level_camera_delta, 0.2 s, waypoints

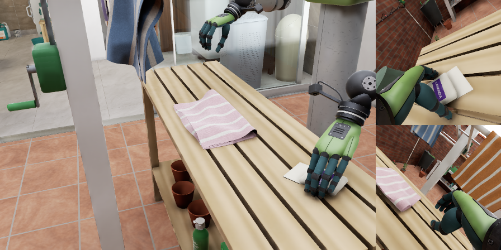R 77 334 1274, -29 93 -22, -76 -36 -54, 32, tips 15 23 124, 21 70 125, 4 70 125, -12 70 121, -27 72 109. L 285 484 657, -3 100 -2, 70 3 71, 96, tips 15 13 123, 21 -104 125, 4 -106 125, -12 -107 121, -28 -104 102. Camera 1217, -2 45 89, 100 5 0

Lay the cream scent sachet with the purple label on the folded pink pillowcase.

R500500500500500500501t500499500i500501500m500500500r500500500l500500500 L500500500500500500495t500495502i500505501m500505500r500506500l500503502
